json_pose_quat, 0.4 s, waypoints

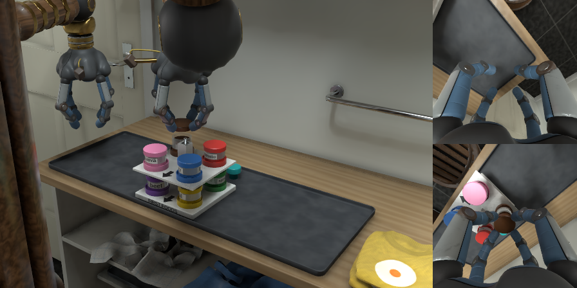R 558 74 164, 6 6 -100, 99 -9 6, 46, tips 0 -33 178, 33 0 177, 0 32 177, -33 0 178. L 540 348 123, 0 0 -100, -100 8 0, 62, tips 0 41 179, 41 0 178, 0 -40 179, -40 0 178. Base. Camera -342 -539 571, 80 46 -39, 50 -86 1
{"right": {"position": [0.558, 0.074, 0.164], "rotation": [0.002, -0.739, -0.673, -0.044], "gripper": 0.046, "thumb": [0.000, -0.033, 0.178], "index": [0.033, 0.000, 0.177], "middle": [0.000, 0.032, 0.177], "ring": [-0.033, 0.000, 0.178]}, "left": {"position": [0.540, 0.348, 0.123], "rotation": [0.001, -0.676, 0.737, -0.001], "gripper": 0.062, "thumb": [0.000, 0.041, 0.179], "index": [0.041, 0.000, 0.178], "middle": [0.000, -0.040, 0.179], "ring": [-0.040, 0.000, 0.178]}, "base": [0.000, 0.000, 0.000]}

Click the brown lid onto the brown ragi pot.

{"right": {"position": [0.561, 0.077, 0.140], "rotation": [-0.002, -0.738, -0.672, -0.060], "gripper": 0.031, "thumb": [0.000, -0.027, 0.176], "index": [0.024, 0.000, 0.174], "middle": [0.000, 0.024, 0.174], "ring": [-0.025, 0.000, 0.174]}, "left": {"position": [0.540, 0.347, 0.123], "rotation": [0.001, -0.676, 0.737, 0.000], "index": [0.040, 0.000, 0.178], "middle": [0.000, -0.041, 0.179]}}
